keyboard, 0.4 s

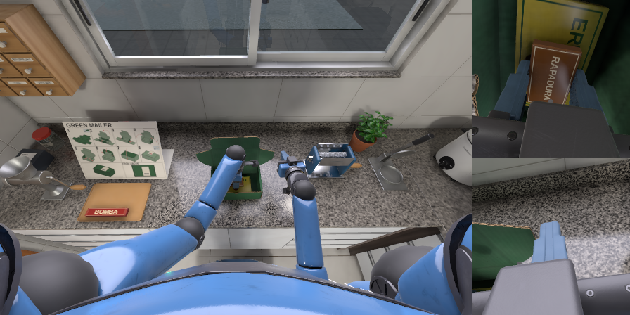R 204 647 456, -8 37 92, 100 2 8, 0. L -2 795 407, 0 100 1, -3 -1 100, 47. Base. Head -1 56. Camera 850, 0 82 57, 100 0 0

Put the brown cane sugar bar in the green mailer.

L> f14 x6
